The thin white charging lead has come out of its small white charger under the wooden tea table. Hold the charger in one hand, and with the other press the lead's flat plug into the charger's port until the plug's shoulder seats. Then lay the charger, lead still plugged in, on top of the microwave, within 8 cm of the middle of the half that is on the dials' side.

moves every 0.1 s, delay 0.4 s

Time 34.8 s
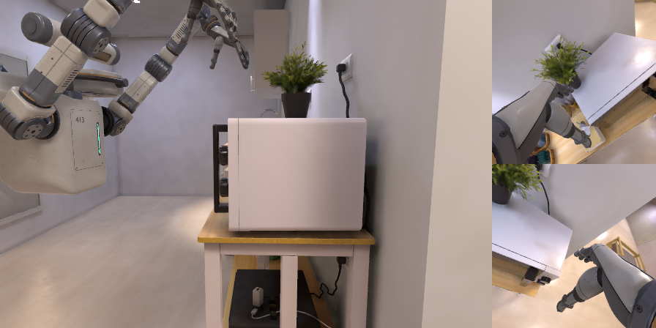C507 R476447434500600500599500484096t515488623i521606624m504606625r487607622l472604602e406448428 L483447517500600499401500517096t515512623i521394624m504394625r487393622l472396602e416445540

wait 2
Li501500500r500511501l500502501
Li502500500m501500500r500542494l502524507
Li502500500m502500500r502563467l506554496
Lr503551448l507561468
Ll505539455
Ll501511465
Ll500499484
Lr500499495l500499494
Rm500498500 Ll501500497
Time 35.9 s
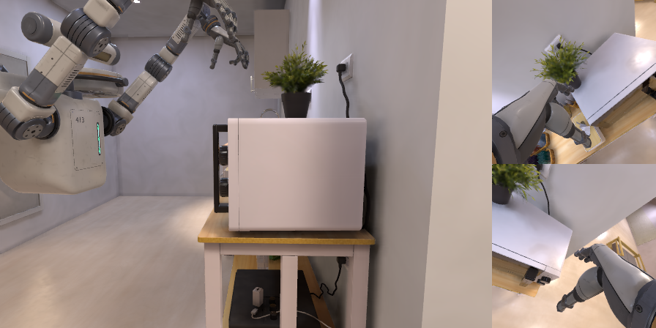C507 R476447434500600500599500484096t515488623i521606624m504606625r487607622l472604602e406448428 L483447517500600499401500517096t515512623i523394624m506394625r489457591l477450598e416445540

Ri498500500m500481499r500489501l500498501
Ri496500500m500456485r500458494l502476507 Lr500500499
Ri495500500m502445462r502437467l506446496
Rm502459456r503449447l507439468
Ri498500500m502482469r502476457l505461455
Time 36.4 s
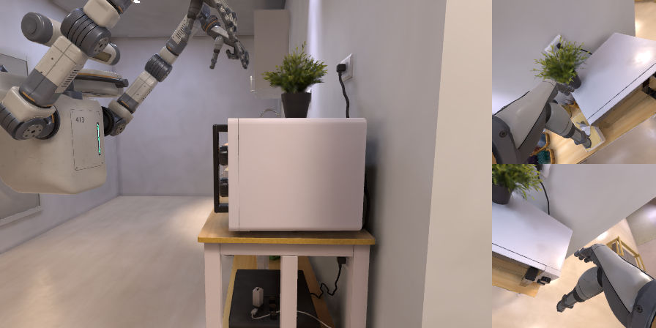C507 R476447434500600500599500484096t515488623i521606624m504605625r487606622l472604602e406448428 L483447517500600499401500517096t515512623i523394624m506394625r490460567l479461560e416445540

Rl501488464
Rm500499494l500500486
Rt500501500i500499500m500500495r500501495l500501494 Lt500499500i501501500m500501500
R499503502t500511501i500489501 L498502498498500500500t500488501i501515501m500512500
R496510506500499500500t500514501i500488501 L493506496496499500500i500515501
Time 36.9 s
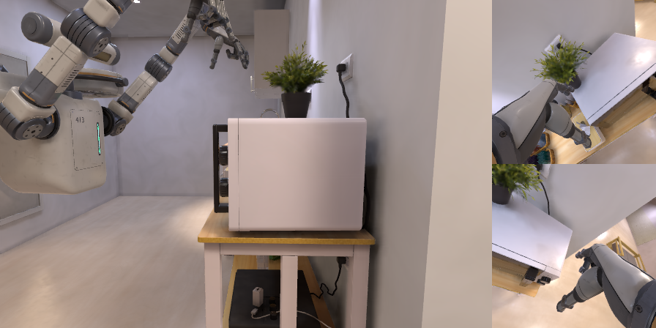C507 R476447434500600500599500484071t515488623i516604624m506544580r490539572l479537570e406448428 L483447517500600499401500517096t515512623i523394624m506394625r490460566l479461560e416445540

R494515508t500514499i499485495 L490510494494499500500t500486501i500513500m500512500
R491522511500499500500t500511493i500486488 L485514491492499501500t500489500i500512500m500512500
R488527515500498500500t500513485i500487483 L481518488489499501500t500488500i500505500m500512500
R486531516501498498500t500510485i501490488e499516467 L477521485487499501500t500494500i500505500m500505500
R484536517502498496500t501511489i501490494e496517466 L474524483486499500500t500495500i500503500m500505500
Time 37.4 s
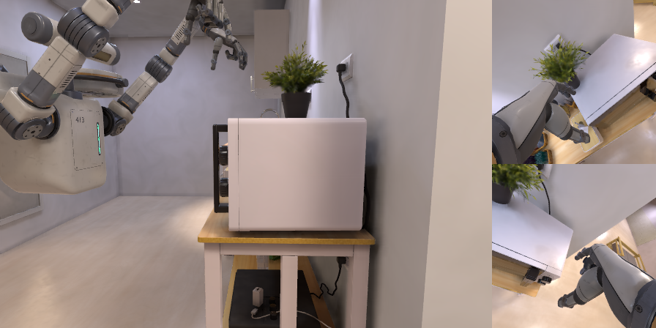C507 R475450436501600500599499485054t515499624i516594625m506544574r490540567l478539560e408451419 L481448516500600495401501516079t515501624i524409625m506405625r490460566l479461560e414447547

R481540516502499495500t501508496i500499500 L471526480485499499500t500496500m500502500r500500499l500500499
R479542515502499493500t501506497i501496498m500500499r500500498l501501498 L470528477484499498500t500499500
R478543514503499490500t501504499i501496500m501500500r500500499l501500499 L470530476484499497500t500495500i500503500m500503500e485524530
R477543512504500488500m500500501 L470529476485499496500t500501500i499500500m500501500e485522525
R477543510505501488500t500501500m500500501r500500501l500500501 L471528475486500495500t500501500i500499500r500500501e487522521
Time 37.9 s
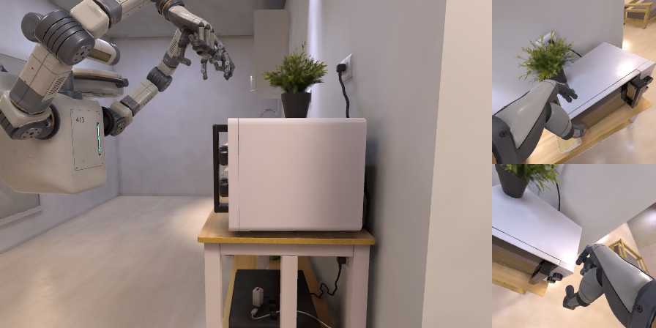C507 R468467444506600501599495487026t516518608i516573608m506544574r490540567l478539560e407461400 L469459508500596473401504513056t515489624i524418625m506417625r490460566l479461560e408456567

R479540508505501488500t500502500i500499500 L475525476487500494500t500502500
R482535506504500489500t500503499i501495498m500500499r500500499l500500499 L478522479489500494500
R485529505503500491500t500501500i499500500r500501500l501500500 L481519483491500495500
R487523504502500492500i499501500l501500500 L485515486493500496500
R491517503502501494500i499502501r500500501l500500501 L489511490495500498500
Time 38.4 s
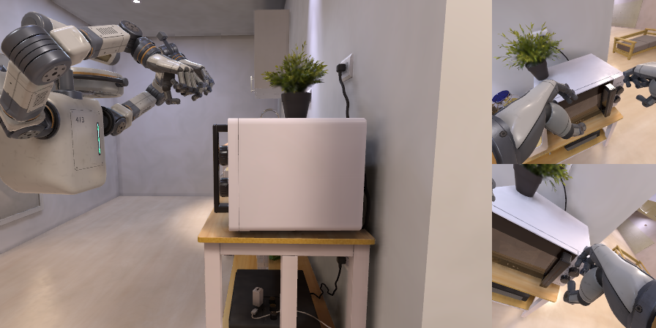C507 R458488450524597506596477486018t517523606i517569608m506544575r490540566l479539559e403471388 L455473495507586449401514509053t515487624i523419625m506419625r490460566l479461559e402466578

R494512502m500500501 L493508493496500499500
R497506501500500499500 L497504497
hold
hold
L500500500
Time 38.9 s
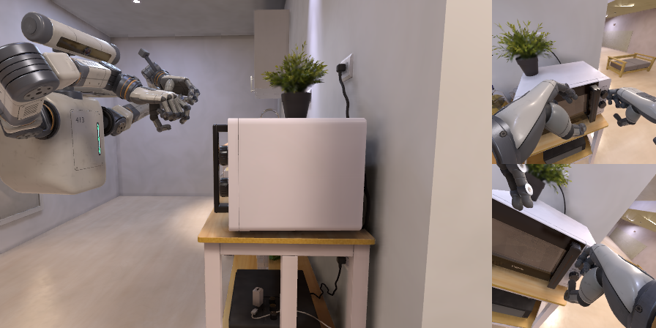C507 R451503452542590512590460483016t517525606i517569608m506544574r490540566l479539560e402479383 L445482486515575436403524505054t515488624i524419625m506419625r490460566l479461559e400473583

R500503500e499503500 L500503500e499502500
R500508500e499508500 L500508500e499507500
R500514500e500514500 L500513500e500513500
R500517500e500518500 L500517500e500517500
R500522500e500521500 L500522500e500521500
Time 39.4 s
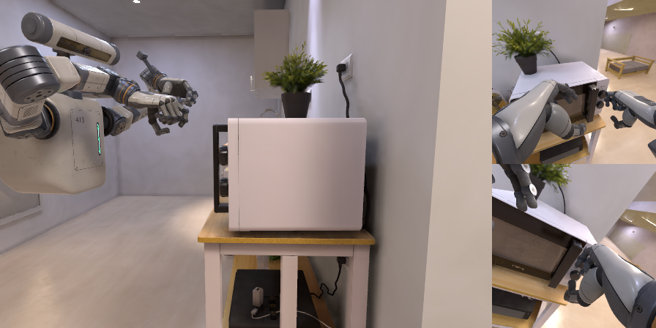C507 R451504453542590512590460483016t517525606i517569608m506544575r490540567l478539560e402480383 L445484485515574435403524505054t515488624i524419625m506419625r490460566l479461559e400473583

R500525500e500523499 L500525500e500523501
R500526500e500523499 L500526500e500523501
R500522500e500522500 L500523500e500521500
R500521500e500521500 L500521500e500521500
R500520501e500520500 L500519500e500520500
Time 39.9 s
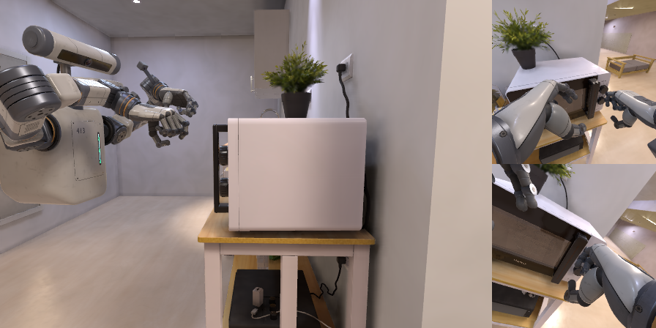C507 R451515453542590512590460483016t517525606i517569608m506544575r490540567l478539560e402490383 L445494485515574435403524505054t515488624i524419625m506419625r490460566l479461559e400483583

R500521501e500521500 L500521500e501521500
R500521500e500522500 L500522500e501521500
R500519500e499520499 L500520500e500519500
R500521500e499521499 L500521500e500520500
R500520500e499520499 L500519500e500520500
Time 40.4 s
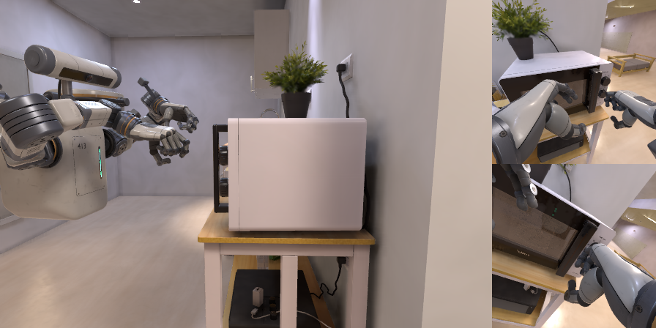C507 R451526453542590512590460483016t517525606i517569608m506544575r490540567l478539560e402500383 L445505485515574435403524505054t515488624i524419625m506419625r490460566l479461559e400493583

R500520500e499521499 L500520500e500520500
R500520500e500521500 L500521500e500521500
R500522500e500522500 L500522500e501522500
R500520500e500521500 L500520500e500520500
R500521500e499521499 L500520500e500520500
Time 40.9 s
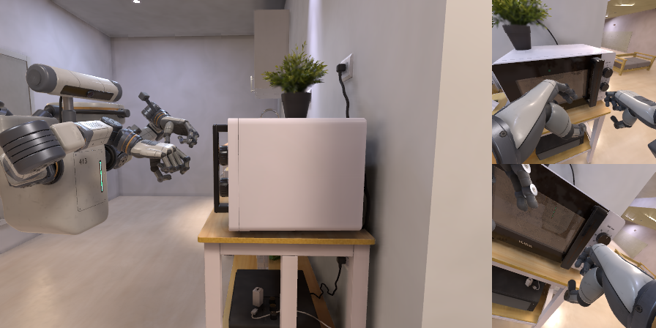C507 R451539453542590512590460483016t517525606i517569608m506544575r490540567l478539560e402513383 L445518485515574435403524505054t515488624i524419625m506419625r490460566l479461559e400506583

R500521500e499521499 L500520500e500521500
R500522500e500522500 L500522500e501522500
R500520500e500521500 L500521500e500521500
R500521500e500521500 L500521500e500521500
R500520500e500521500 L500520500e500520500
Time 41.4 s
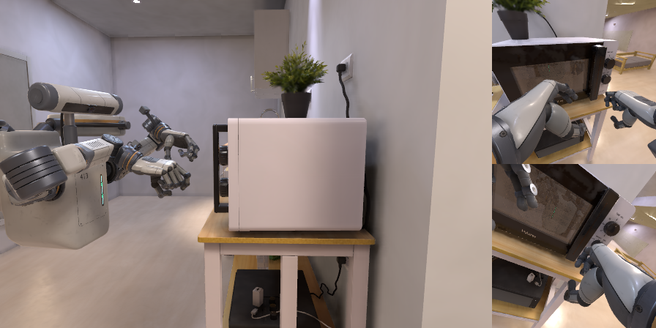C507 R451550453542590512590460483016t517525606i517569608m506544575r490540567l478539560e402525383 L445529485515574435403524505054t515488624i524419625m506419625r490460566l479461559e400518583

R500517500e499519500 L500517500e500518499
R500512500e499515500 L500512500e500516499
R500507500 L500507500e500510499
hold
hold
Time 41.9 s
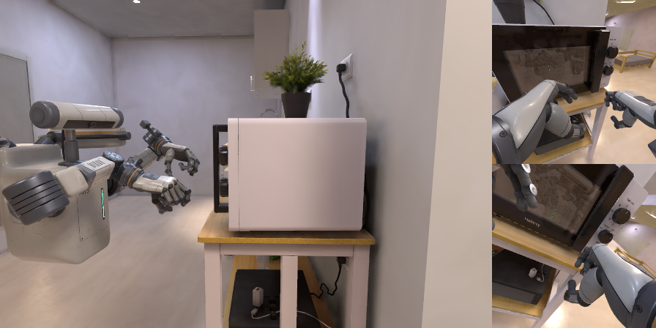C507 R451561453542590512590460483016t517525606i517569608m506544575r490540567l478539560e402536383 L445540485515574435403524505054t515488624i524419625m506419625r490460566l479461559e400529583

hold
R500503500 L500503500
R500506500e500505500 L500506500e500505500
R500511500e500511500 L500511500e500511500
R500515500e500516500 L500515500e500516500
R500519500e500520500 L500519500e500520500
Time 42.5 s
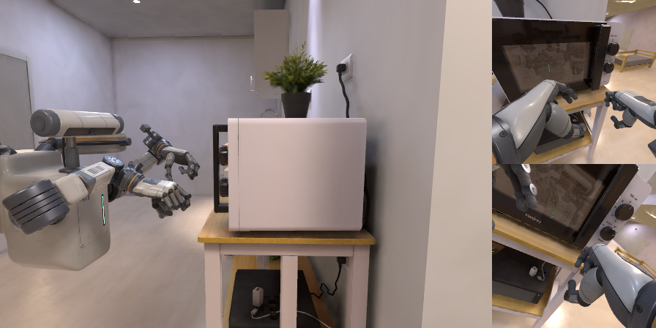C507 R451563453542590512590460483016t517525606i517569608m506544575r490540567l478539560e402539383 L445542485515574435403524505054t515488624i524419625m506419625r490460566l479461559e400532583

R500524500e500523500 L500523500e500523500
R500528500e500525499 L500527500e500525501
R500527500e500524499 L500527500e500524501
R500523500e500522500 L500524500e500522500
R500522500e500522500 L500523500e500522500
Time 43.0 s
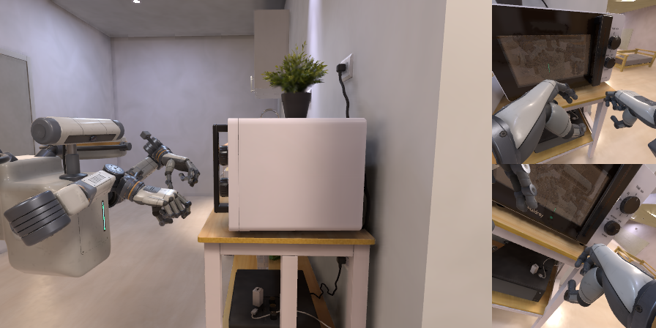C507 R451571453542590512590460483016t517525606i517569608m506544575r490540567l478539560e402548383 L445550485515574435403524505054t515488624i524419625m506419625r490460566l479461559e400541583

R500522500e500523500 L500523500e500523500
R500523500e500523500 L500523500e500523500
R500522500e500522500 L500522500e500522500
R500521500e500522500 L500521500e500521500
R500522500e500522500 L500522500e501522500
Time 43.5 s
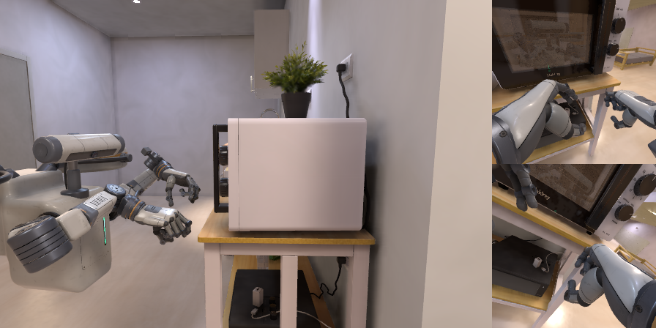C507 R451583453542590512590460483016t517525606i517569608m506544575r490540567l478539560e402558383 L445562485515574435403524505054t515488624i524419625m506419625r490460566l479461559e400551583

R500522500e500522500 L500522500e501522500
R500520501e500520500 L500520500e500520500
R500520500e500520500 L500519500e500520500
R500520500e499520499 L500520500e500520500
R500521500e500521499 L500521500e500521500
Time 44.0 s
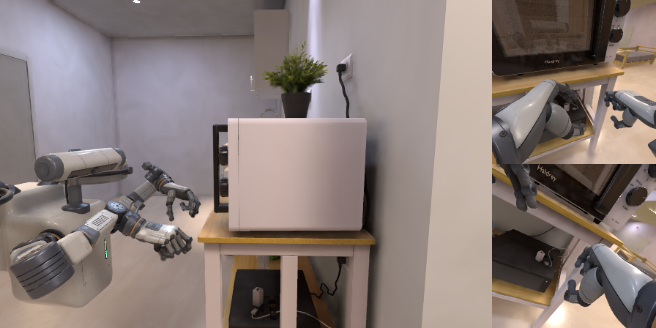C507 R451597453542590512590460483016t517525606i517569608m506544575r490540567l478539560e402573383 L445576485515574435403524505054t515488624i524419625m506419625r490460566l479461559e400566583

R500521500e500522500 L500521500e500521500
R500521500e500522500 L500521500e500521500
R500521500e500521500 L500521500e500521500
R500521500e500521500 L500521500e500521500
R500520500e499520500 L500520500e500520500
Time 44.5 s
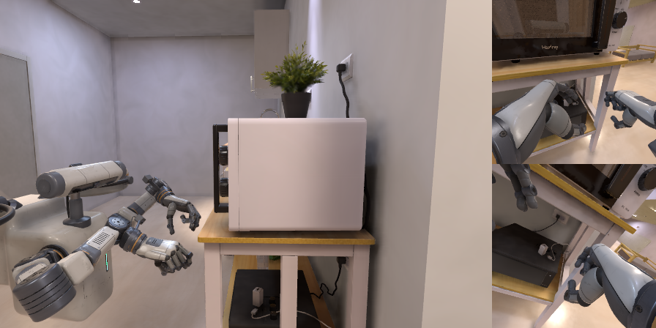C507 R451608453542590512590460483016t517525606i517569608m506544575r490540567l478539560e402584383 L445587485515574435403524505054t515488624i524419625m506419625r490460566l479461559e400577583

R500517500e499519500 L500517500e500519499
R500512500e499515500 L500512500e500515499
R500507500e499509500 L500507500e500508499
hold
hold
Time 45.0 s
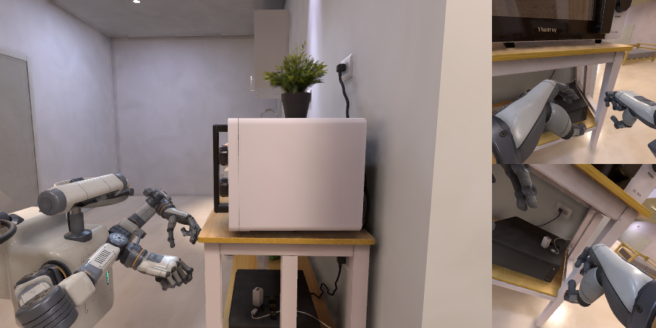C507 R451620453542590512590460483016t517525606i517569608m506544575r490540567l478539560e402595383 L445599485515574435403524505054t515488624i524419625m506419625r490460566l479461559e400589583

L508506500499498499500
L519512500496495499500
L530517499494492499500
L538520499493490498500
L542523499492489497500
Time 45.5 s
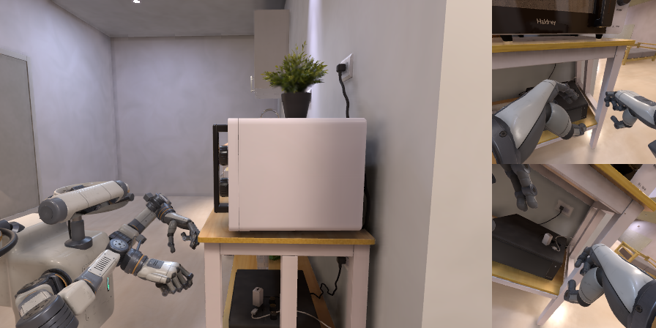C507 R451622453542590512590460483016t517525606i517569608m506544575r490540567l478539560e402597383 L446601485515574435403524505054t515488624i524419625m506419625r490460566l479461559e400591582

L543524499491489497500
L544525499491488498500e524505487
L544525499491487498500e526505484
L540522498491486498500e528507481
L536521498491484499500e528509480
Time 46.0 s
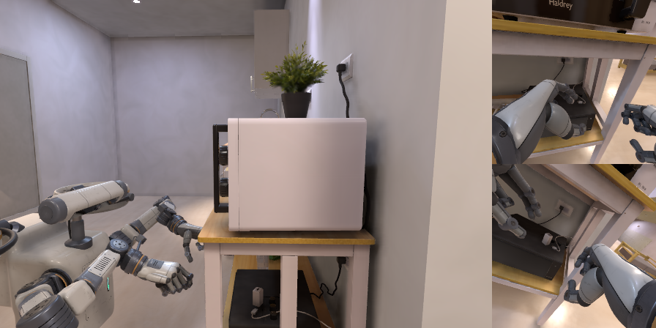C507 R451622453542590512590460483016t517525606i517569608m506544575r490540567l478539560e402598383 L463609484527566430404527488054t515488624i524419625m506419625r490460566l479461559e406593580

L529518498491484500500e526508477
L524517498492484501500e524510478
L518514498493483502500e523513477
L512511498493483503500e520515479
L507509497494484503500e518515479
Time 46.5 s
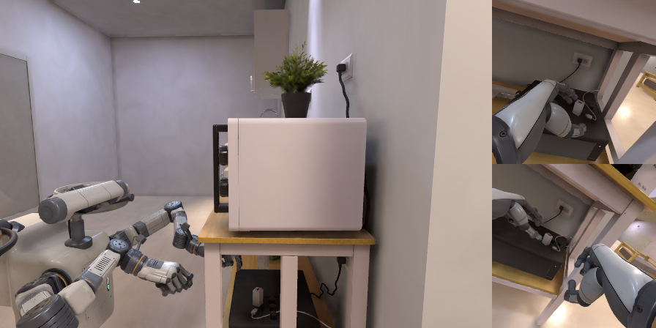C507 R451622453542590512590460483016t517525606i517569608m506544575r490540567l478539560e402598383 L487622483548552429413524458054t515488624i524419625m506419625r490460566l479461559e423597569

L503508497494484504500e516514480
L502508498494485504500e514513479
L502507498495487503500e512516480
L502505498496489503500e510517482
L502504498497490503500e508515485
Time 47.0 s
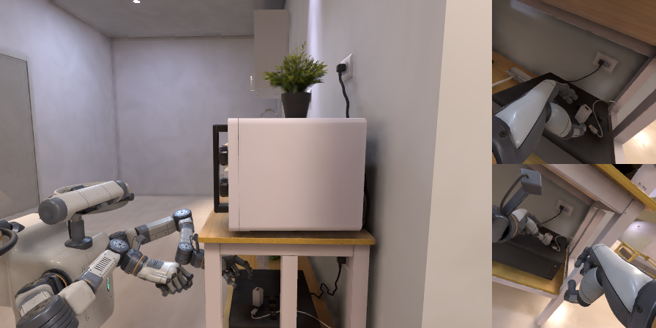C507 R451622453542590512590460483016t517525606i517569608m506544575r490540567l478539560e402598383 L496628482566546441429512431054t515488624i524419625m506419625r490460566l479461559e433605557

L501503499498493502500e505510489
L501503499498496501500
L501501500499498500500
L500501500500499500500
hold
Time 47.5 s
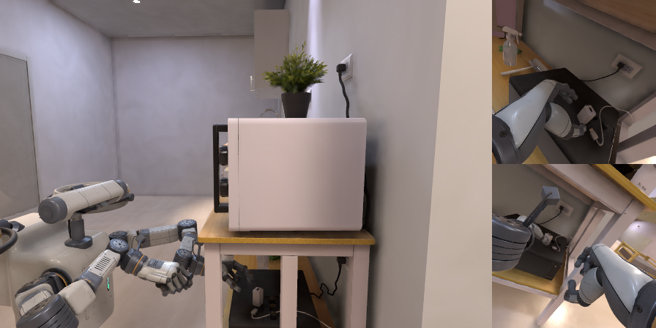C507 R451622453542590512590460483016t517525606i517569608m506544575r490540567l478539560e402597383 L497631481574546452445502417054t515488624i524419625m506419625r490460566l479461559e438612549

hold
L507504496e503510495
Re501501500 L515508492500499501500e504518488
L519510490e504519486
L518510490e503517486
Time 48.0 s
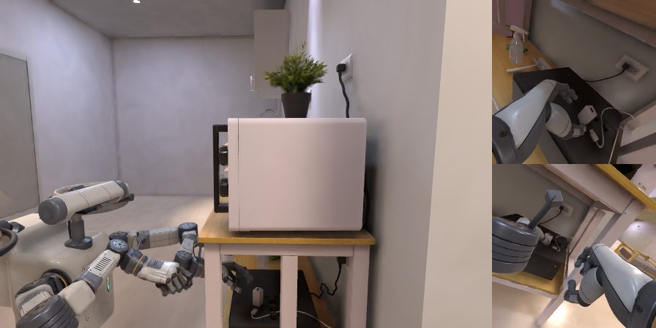C507 R451622453542590512590460483016t517525606i517569608m506544575r490540567l478539560e402598383 L497632481576546454448500414054t515488624i524419625m506419625r490460566l479461559e439613547

L514509491e502513489
L511506494e501510492
L506503497
hold
hold
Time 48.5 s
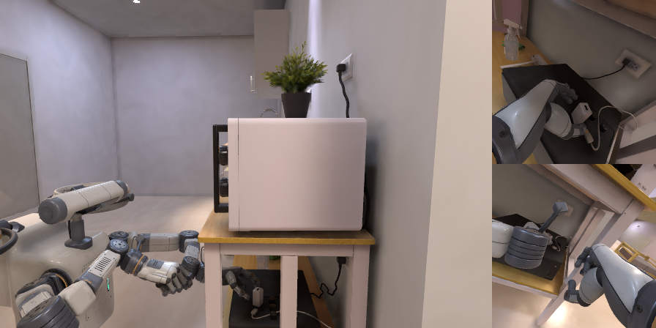C507 R451622453542590512590460483016t517525606i517569608m506544575r490540567l478539560e402598383 L505637477576547455449500414054t515488624i524419625m506419625r490460566l479461559e440622540

hold
L500500500t500495500i500505500m501505500
hold
Lt500495500i500505500m500505500
Lt500496500i500505500m500505500
Lt500496500i500505500m500505500
Lt500496500i500505500m500505500
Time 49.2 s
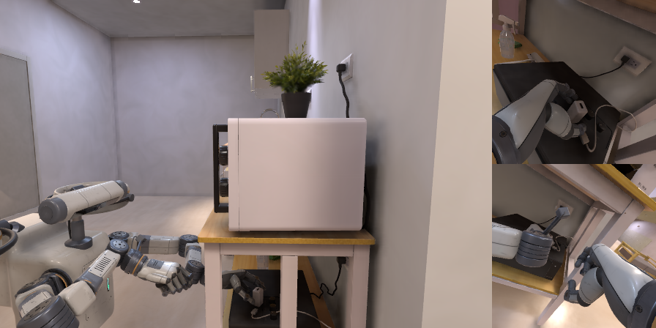C507 R451622453542590512590460483016t517525606i517569608m506544575r490540567l478539560e402598383 L507638476576547455449500414049t515486625i524421625m506421625r490460566l479461559e440623539

Lt500496500i500505500m500505500
Lt500496500i500505500m500505500
Lt500495500i500505500m500505500
Lt500495500i500505500m500505500
Lt499500500i500506500m500506500
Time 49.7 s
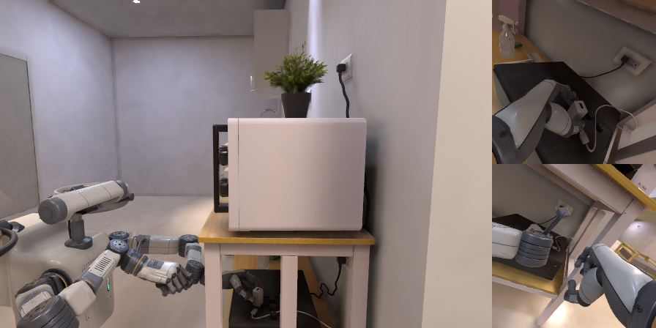C507 R451622453542590512590460483016t517525606i517569608m506544575r490540567l478539560e402598383 L507638476576547455449500414035t515479625i524429625m506429625r490460566l479461559e440623539

Lt500493498i499503499m500503498r500500499
Lt501481495i499507498m499507497r500500497l500499498
Lt503469490i498511496m499511495
Lt503469489i498514495m499513494r500500497l501500497
Li498515495m500515494r500500497l501500498
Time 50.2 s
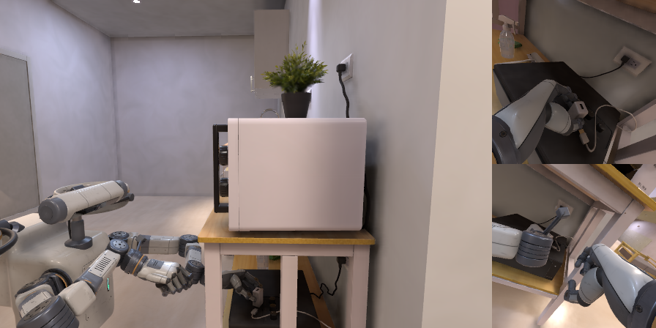C507 R451622453542590512590460483016t517525606i517569608m506544575r490540567l478539560e402598383 L507638476576547455449500414027t515477625i524434626m507434626r490460566l479461559e440623539

Ll501500498
Lm499515494r500500497l500500498
Lr500500497l500500498
hold
Lr500499497l500499498
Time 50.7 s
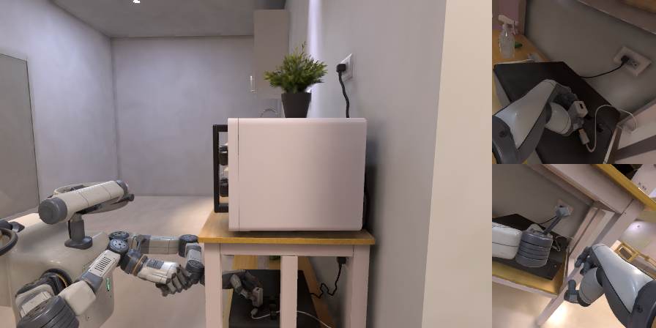C507 R451622453542590512590460483016t517525606i517569608m506544575r490540567l478539560e402598383 L507638476576547455449500414024t515474624i523435625m507435625r490460562l479460556e440623539

hold
hold
L499496500498500497500r499499499l500499499
R501501501501500500500 L498491501496500494500e498507504
R505504505502501500500 L491486506496503493500e494514514
R510507509503502499500 L481482512497507494500r500499499l500499499e490514524
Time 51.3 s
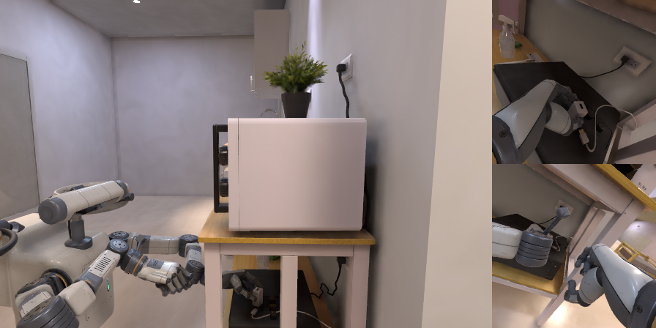C507 R451622453542590512590460483016t517525606i517569608m506544575r490540567l478539560e402598383 L507638476576547455449500414024t515474624i524435625m506435625r491459557l479460552e440623539

R516511513504502498500 L471482520501511498500
R522515516505503499500 L464484526504514503500
R529515515506505500500 L464486527505515506500
R534514512506505501500 L467485525505516507500
R537514509505506503500 L471484524505517507500
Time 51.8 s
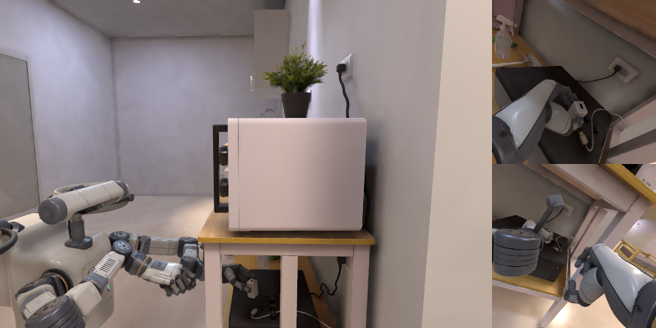C507 R455625456544589515589460480016t517525606i517569608m506544575r490540567l478539560e406600386 L499630481575538446441501419024t515474624i523435625m506435625r490458556l478458551e436628550

R538513508504506503500 L474483522504517507500e464479540
R539511506504506504500 L477483520503517508500
R540510503504506505500 L480482519502516508500
R538508500503505506500 L484483517501515507500
R538507498502505506500 L486483516501515506500
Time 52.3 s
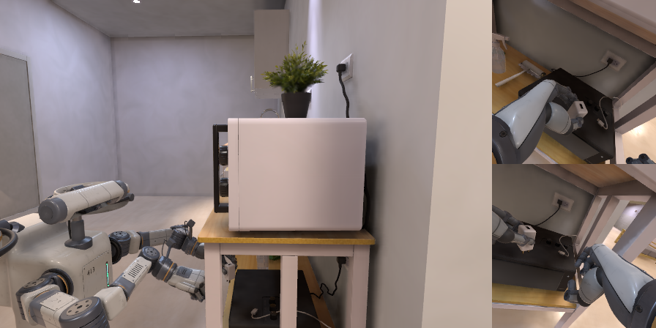C507 R474633463542589519588465467016t517525606i517569608m506544575r490540567l478539560e415605395 L481622494551551431420500440024t515474624i523435625m506435625r490458556l478458551e420619574

R535505498502505506500 L488486513501513505500
R531504499502504505500 L490489510501510504500
R524503499501503503500 L493492507501507503500
R520502499501503503500 L495494505500505502500
R515502499501503502500 L497497503500503501500
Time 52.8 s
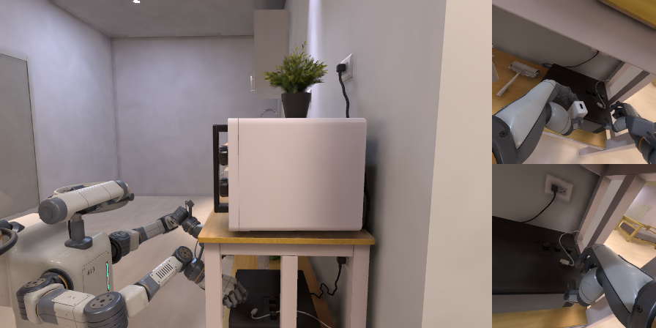C507 R494638463533592520587478456016t517525606i517569608m506544575r490540567l478539560e421608405 L471613503524558422407491465024t515474624i523435625m506435625r490458556l478458551e406614585

R511502500501502502500 L499500501
R506501499
hold
hold
hold
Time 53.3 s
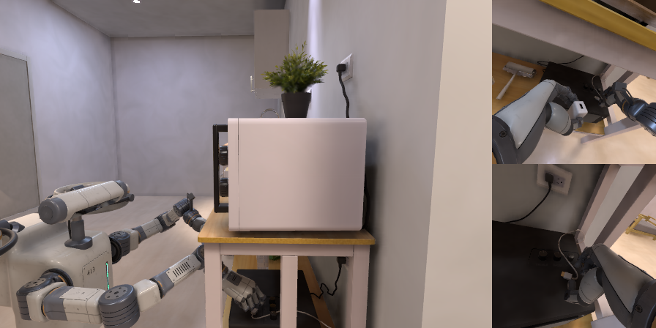C507 R504639463529594520586484452016t517525606i517569608m506544575r490540567l478539560e424608412 L468611505516559421405489473024t515474624i523435625m506435625r490458556l478458551e403613586

R502504500501499503500
R503508500503497507500
R503509501503496509500
R503509500503497509500
R503509500502498507500
R502508500
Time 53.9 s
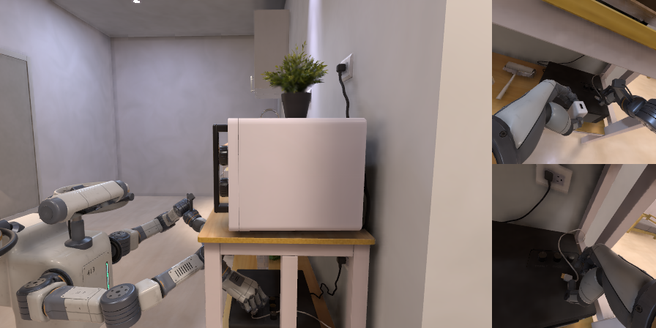C507 R505640462525594522587488452016t517525606i517569608m506544575r490540567l478539560e424609413 L468611505516559421405488472024t515474624i523435625m506435625r490458556l478458551e403613586

R500505500501500501500
R500502499
R500500499500500500500
hold
R500500500
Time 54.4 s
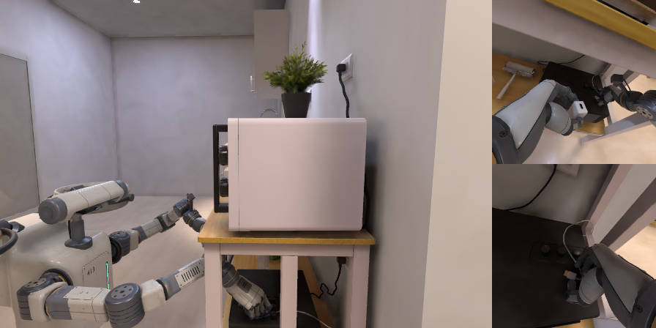C507 R506645463513596526590500456016t517525606i517569608m506544575r490540567l478539560e425610416 L468611505516559421405488472024t515474624i523435625m506435625r490458556l478458551e403613586

R500501500
R500503500
R500504500
R500504500
R500504500
R500504500
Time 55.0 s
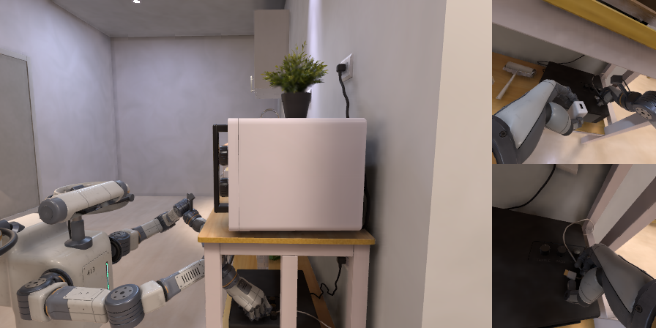C507 R506646463513595527590500456016t517525606i517569608m506544575r490540567l478539560e425610416 L468611505516559421405488472024t515474624i523435625m506435625r490458556l478458551e403613586

R500500500
hold
hold
hold
Lt502471490i498516495r500499500
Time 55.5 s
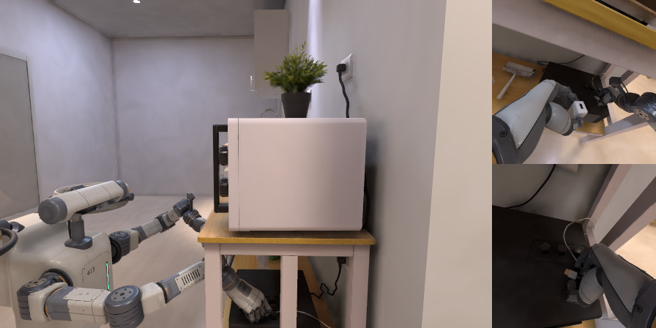C507 R506647463513595527590500456016t517525606i517569608m506544575r490540567l478539560e425611415 L468611505516559421405488472024t515474624i523435625m506435625r490458556l478458551e403613586

hold
Rt500501500i500499500
Rt501505500i501495500
hold
Ri500495500
Rt500502500i500495500
Ri501495500
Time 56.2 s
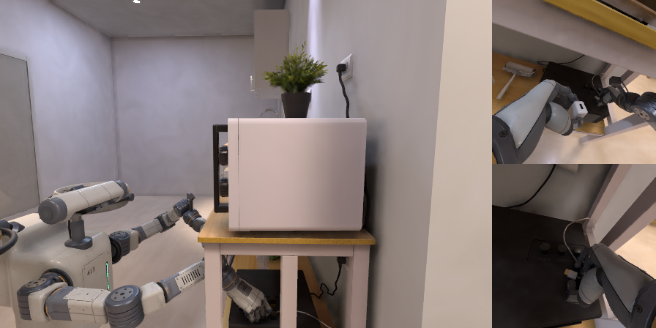C507 R506647463513595527590500456016t517525606i517569608m506544575r490540567l478539560e425611416 L468611505516559421405488472024t515474624i523435625m506435625r490457556l478458551e403613586

Rt500497500i501495500
Ri501495500
Rt499497500i500495500
Ri500495500
Ri500495500
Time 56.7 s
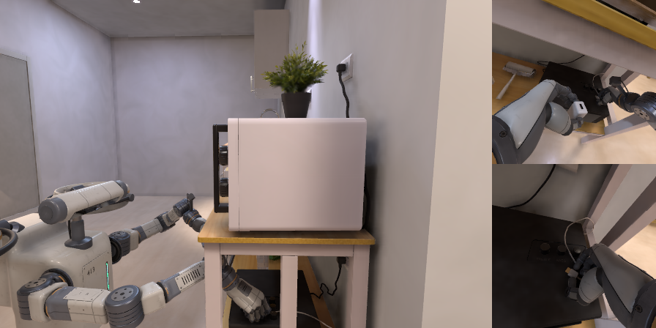C507 R506647462513595527590500456007t518530606i518562608m506544575r490540567l478539560e425611416 L468611505516559421405488472024t515474624i523435625m506435625r490457556l478458551e403613586

Ri501494499
Ri501494499
Rt500502499i500498498m500500499r500500499
Rt501505498i501496497m500500497r500500497l500500498
R500502501l501500497
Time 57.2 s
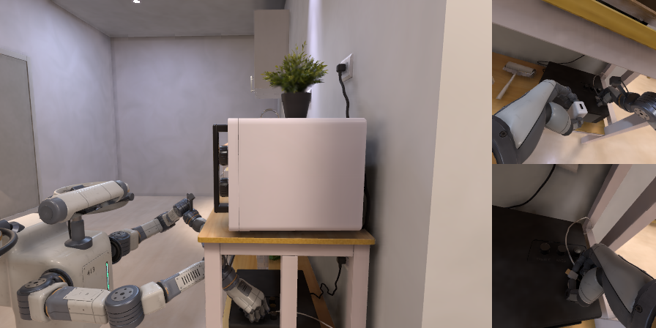C507 R506647462513595527590500456008t517526606i518556609m506544575r490540567l478539560e425611416 L468611505516559421405488472024t515474624i523435625m506435625r490457556l478458551e403613586

Rt501504499m500500497r500500497
R500501500m500500497r500500497l501501497
Rm500500497r500500497
Rt500503499m500500497r500500497l500500498
Rm500500497r500500497l500500498
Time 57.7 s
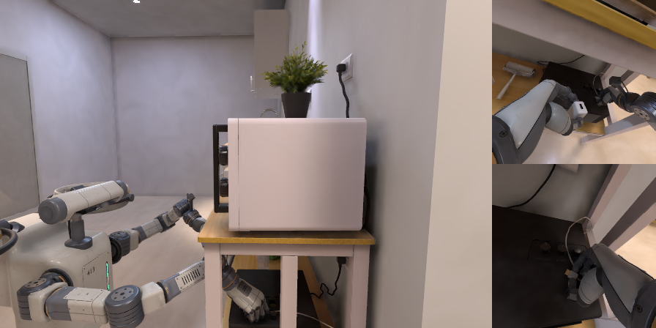C507 R506647463513595527590500456006t517529606i519555608m506544572r490540564l479539558e425611416 L468611505516559421405488472024t515474624i523435625m506435625r490457556l478458551e403613586

hold
Rt501503498i501493497m500500497r500501498l500501498
hold
hold
Rm500501499r500501499l500501499
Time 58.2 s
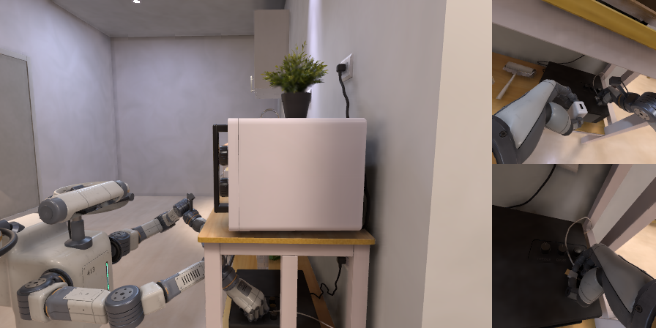C507 R506647463513595527590500456005t517530607i519556609m506544567r490540560l479540554e425611415 L468611505516559421405488472024t515474624i523435625m506435625r490457556l478458551e403613586

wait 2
R500497500t501504497i501492496r499501500
R500494500t501507496i501490494
R500491500498501497500t501507496i502489494m500500499r500501499
R500491500497502493500t501507496i502488494l500500499
R499492500496503492500
